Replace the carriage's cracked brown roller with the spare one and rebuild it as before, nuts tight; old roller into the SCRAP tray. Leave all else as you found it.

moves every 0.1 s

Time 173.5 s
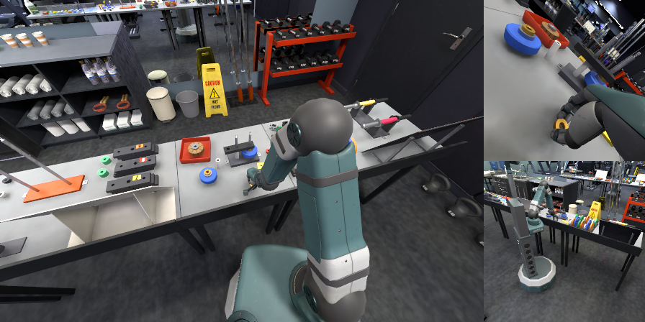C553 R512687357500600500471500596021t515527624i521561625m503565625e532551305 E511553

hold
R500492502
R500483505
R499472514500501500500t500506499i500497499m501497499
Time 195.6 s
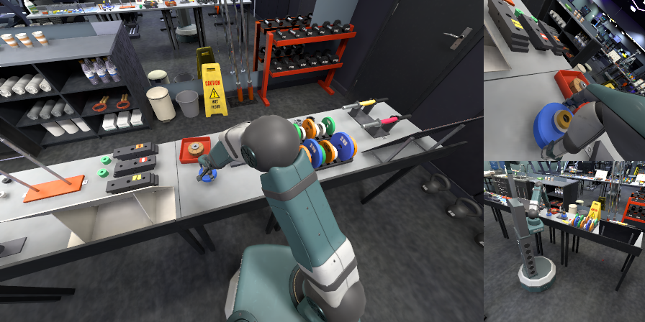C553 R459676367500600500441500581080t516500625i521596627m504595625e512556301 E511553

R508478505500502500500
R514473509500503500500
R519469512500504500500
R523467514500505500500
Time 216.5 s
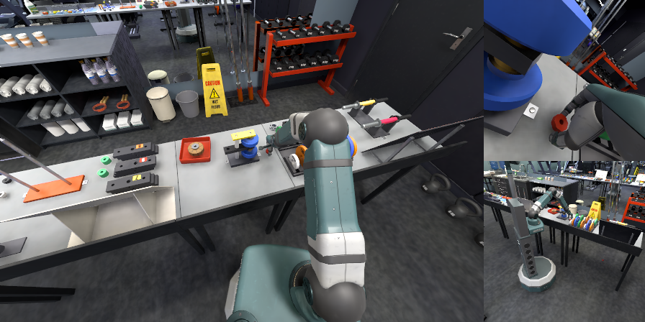C553 R538687410500600500495500600019t515523625i515569626m506543575e545568323 E511553

Rt500505500i500493500
Rt500505500i500493500
Rt500503499i500495499m500500499
Rt500507498i501492497m500500498
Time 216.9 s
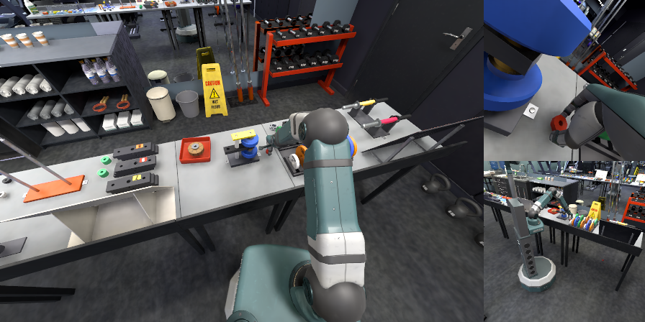C553 R538687410500600500495500600016t515524625i515565626m506544574e545568323 E511553

Rt501511497i502489496m500500497
Rt501512497m500500497
Rm500500497
Rm500500497
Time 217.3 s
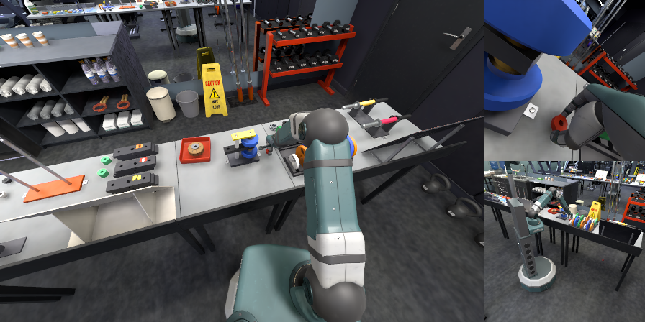C553 R538687410500600500495500600014t515525624i515565625m506544570e545568323 E511553

Rm500500497
hold
Rm500500497
R500498500
R499491500m500500497
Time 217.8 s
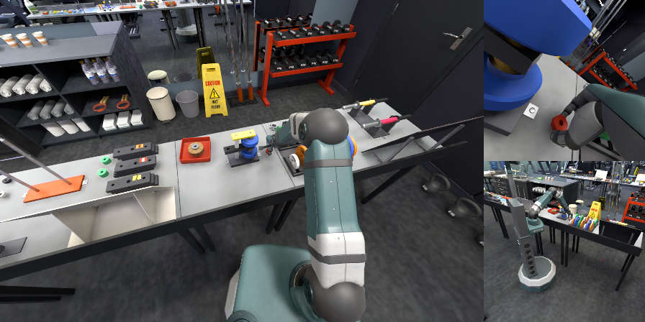C553 R538686410500600500495500600014t515525624i515565625m506544567e545568322 E511553

R497481499
R493467497500499500500t502510498m500500497
R488456496500498500500
R485450496500497500500
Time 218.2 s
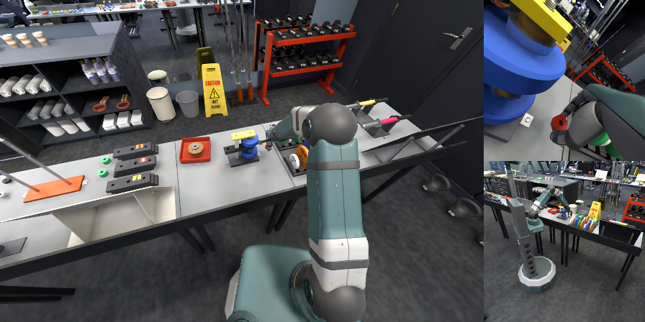C553 R535674409500600500494500600014t515525624i515565625m506544563e544560316 E511553

R484449496500497500500
R484448495500497500500
R483448495499497500500
R481449495499497500500
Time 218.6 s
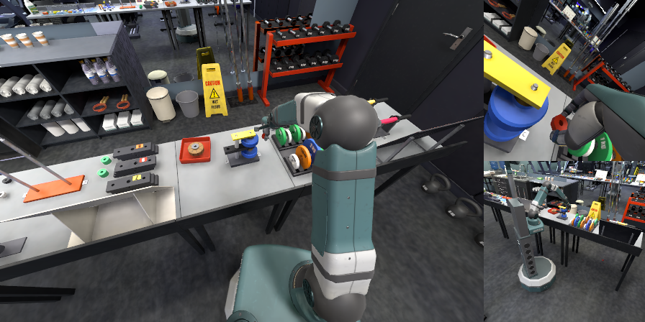C553 R528652407500600500489500599014t515525624i515565625m506544563e543550306 E511553

R478451495500496500500
R470463492500494500500
R464479490500493500500
R468495491500494500500
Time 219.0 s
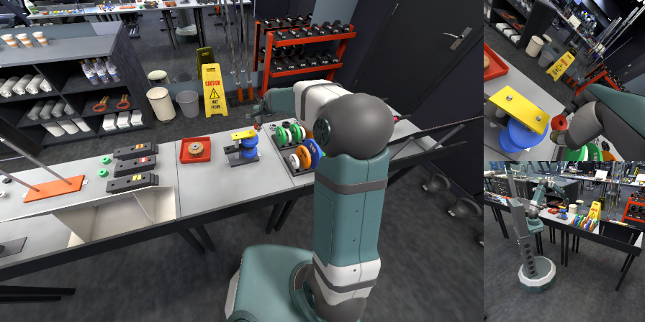C553 R516636404500600500481500598014t515525624i515565625m506544563e540544298 E511553

R478505494500496500500
R489506497
R495503499
hold
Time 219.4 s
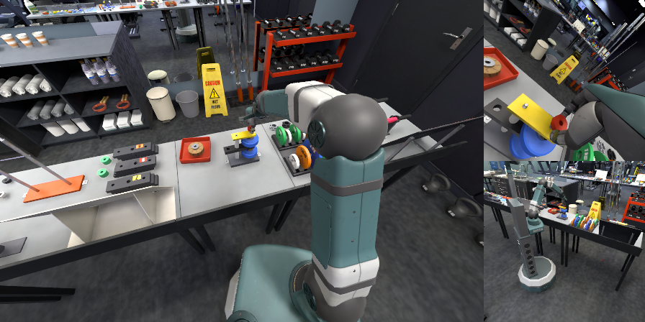C553 R510637402500600500478500597014t515525624i515565625m506544563e538545298 E511553

hold
hold
R500502500
R499504501
R499505501
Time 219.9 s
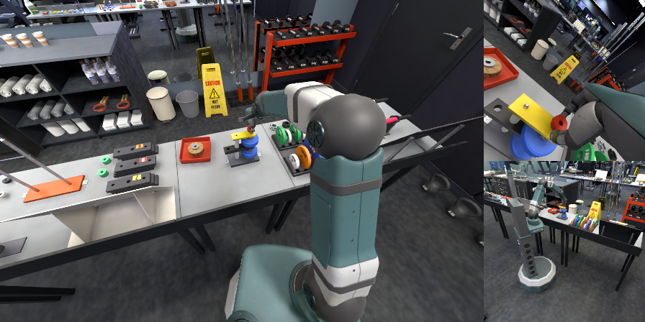C553 R510638402500600500478500597014t515525624i515565625m506544563e538545298 E511553

R500505501500500500500
R500505500
R500505500
hold
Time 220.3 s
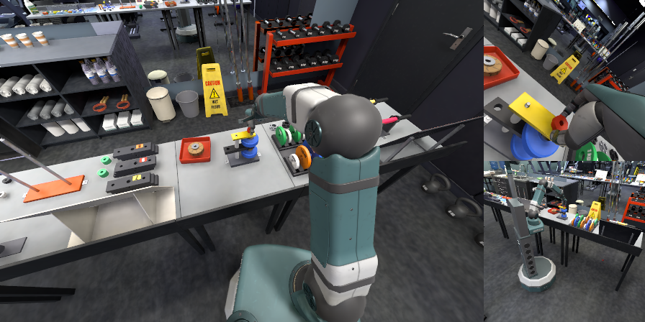C553 R510640403500600500478500597014t515525624i515565625m506544563e538546299 E511553

hold
R501502500499505503500
R501502500498509507500
R501502500498512508500
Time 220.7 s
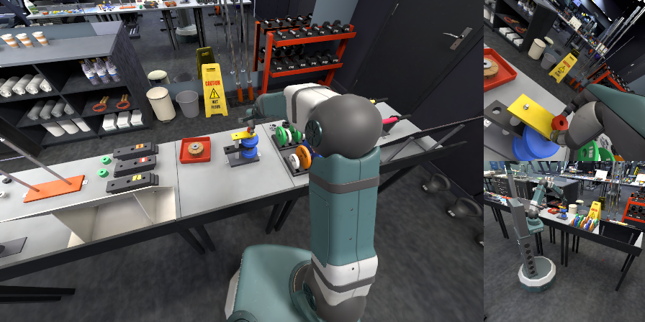C553 R510640403495600499484500599014t515525624i515565625m506544563e538546300 E511553

R501502499499512509500
R501502499500512509500
R502502499500511508500
R501502499500507505500
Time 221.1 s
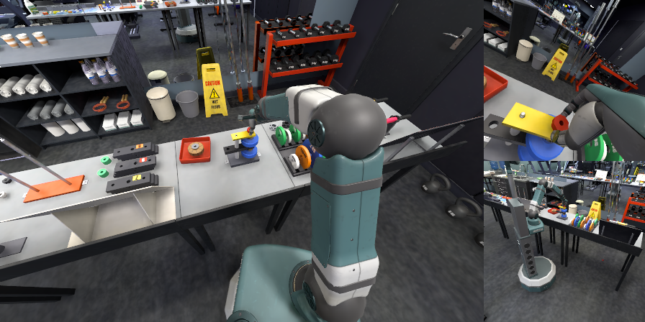C553 R510640402483599501501500600014t514525624i515565625m506544563e538545299 E511553

hold
hold
R500499500
R500496500
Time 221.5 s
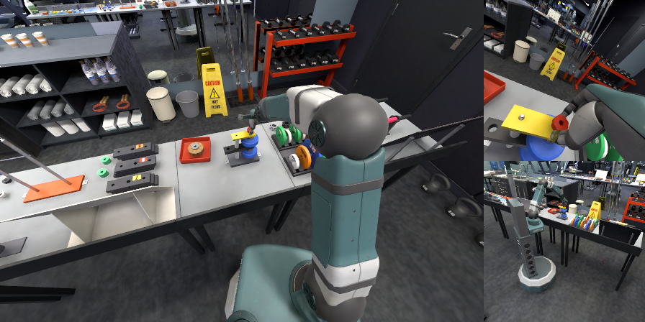C553 R510640402481598501503500600014t514525624i515565625m506544563e539545298 E511553

R500496500
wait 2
R500499500t502505499i501495499m500501500
R500501499t500501500i500501500m500500501
Rt500498500i500502500m500499500
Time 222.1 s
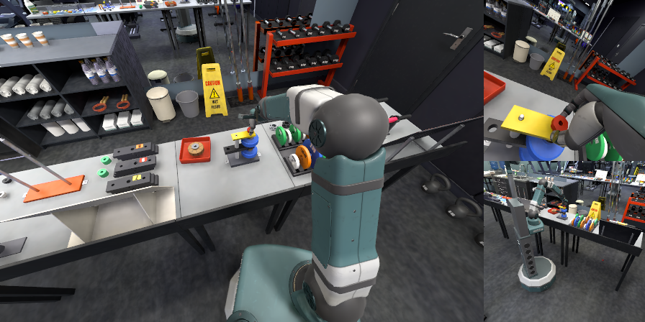C553 R510640402481598501503499600015t514525624i515566625m506544563e539545298 E511553

Rt500496500i500504500m500499500
Rt500491500i500510500m500500502
R500499500t501494500m500500506
R500492500m500500508
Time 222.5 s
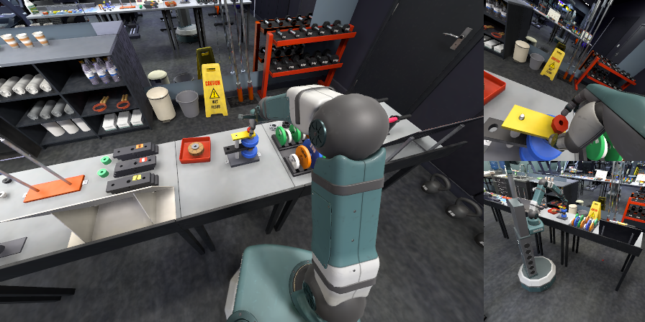C553 R510640402481598501503500600026t514518624i515575625m506543566e539545298 E511553

R501485499m500500506
R501486497500497497500m500500505
R501492495500493494500
R501497493500490492500
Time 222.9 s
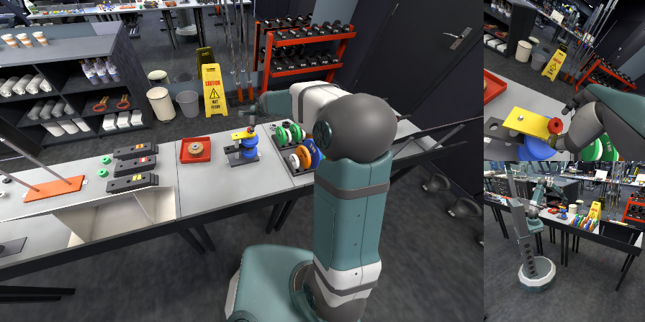C553 R511635401485599500498499600028t515517624i515577625m506543573e539543296 E511553

R501499492500488491500
R501499492501487491500
R500501492501488491500
R500504494501492494500
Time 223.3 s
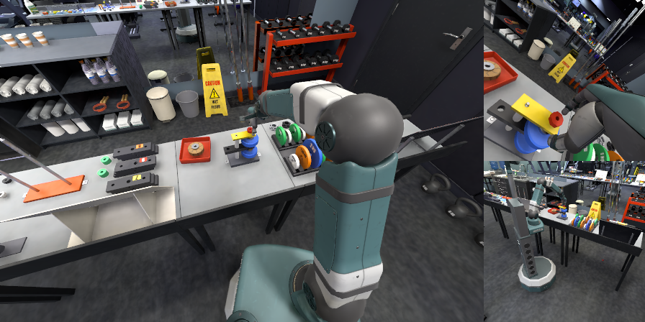C553 R511635398498600500480500598028t515517624i515577625m506543574e539542294 E511553

R501507497500497498500
R501505499
hold
hold
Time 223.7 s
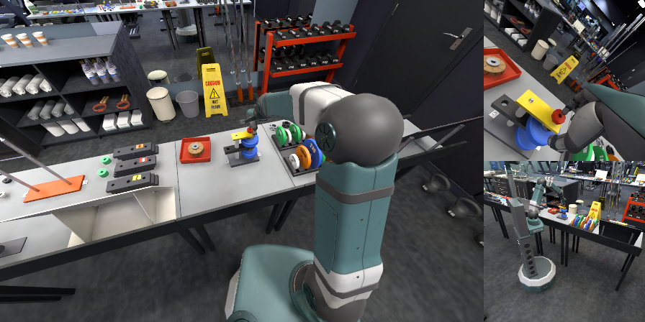C553 R512636397500600501478499597028t515517624i515577625m506543574e539542294 E511553

R507504501499502500500i500499500
R512504500
R512504493499502500500
R508504485
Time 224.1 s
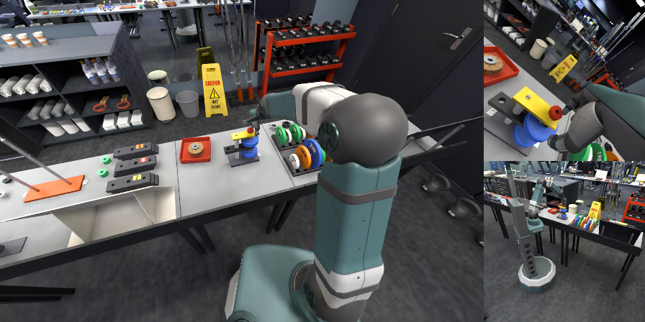C553 R515636396500600501479499598028t515517624i515577625m506543574e540541293 E511553

R500504482499499500500i499499500
R493504485499498500500i500496500
R487504493498497500500
R484504502498497500500i501495500
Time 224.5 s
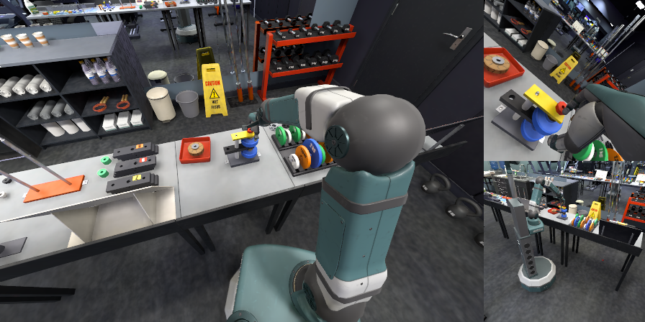C553 R512636391500600501477499597029t515517624i514578625m506543574e540539289 E511553

R486504511
R491504516i501498500
R500504517499501500500
R508504514499502500500i501504501
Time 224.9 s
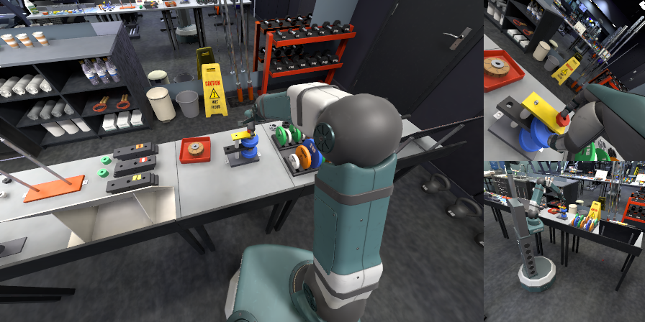C553 R509636397500600501476499597025t515517624i516570624m506543574e538542294 E511553

R514504506499503500500i500506501
R518504497499503500500i499506501
R515504488i499506501
R509504483
